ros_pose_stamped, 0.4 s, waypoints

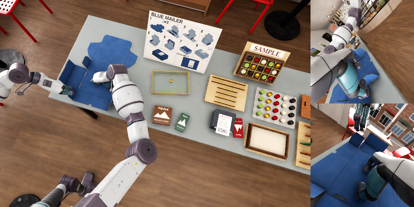R 733 8 800, -2 2 -100, -1 100 2, 23, tips 24 28 132, 25 89 133, 9 54 91. L 615 169 885, 26 -17 -95, 6 98 -16, 25, tips 24 -26 133, 25 -90 135, 9 -54 92. Base. Camera 377 -411 1936, 29 6 -96, 29 -96 2
right_pose: {position: {x: 0.7334, y: 0.0084, z: 0.7998}, orientation: {x: 0.006, y: -1.000, z: -0.008, w: 0.008}}
right_gripper: {position: 0.0227}
right_thumb: {thumb_x: 0.0238, thumb_y: 0.0284, thumb_z: 0.1316}
right_index: {index_x: 0.0252, index_y: 0.0887, index_z: 0.1330}
right_middle: {middle_x: 0.0088, middle_y: 0.0542, middle_z: 0.0912}
left_pose: {position: {x: 0.6151, y: 0.1694, z: 0.8849}, orientation: {x: 0.018, y: 0.987, z: -0.086, w: 0.135}}
left_gripper: {position: 0.0252}
left_thumb: {thumb_x: 0.0239, thumb_y: -0.0264, thumb_z: 0.1329}
left_index: {index_x: 0.0247, index_y: -0.0902, index_z: 0.1347}
left_middle: {middle_x: 0.0089, middle_y: -0.0538, middle_z: 0.0924}
base: {forward: 0.0000, left: 0.0000, turn_left: 0.000}

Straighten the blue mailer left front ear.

right_pose: {position: {x: 0.7327, y: 0.0072, z: 0.7868}, orientation: {x: 0.006, y: -1.000, z: -0.007, w: 0.009}}
right_gripper: {position: 0.0253}
right_thumb: {thumb_x: 0.0242, thumb_y: 0.0269, thumb_z: 0.1334}
right_index: {index_x: 0.0242, index_y: 0.0904, index_z: 0.1351}
right_middle: {middle_x: 0.0088, middle_y: 0.0542, middle_z: 0.0907}
left_pose: {position: {x: 0.6131, y: 0.1744, z: 0.8719}, orientation: {x: 0.019, y: 0.987, z: -0.085, w: 0.139}}
left_gripper: {position: 0.0191}
left_thumb: {thumb_x: 0.0238, thumb_y: -0.0315, thumb_z: 0.1332}
left_index: {index_x: 0.0247, index_y: -0.0852, index_z: 0.1347}
left_middle: {middle_x: 0.0089, middle_y: -0.0539, middle_z: 0.0925}
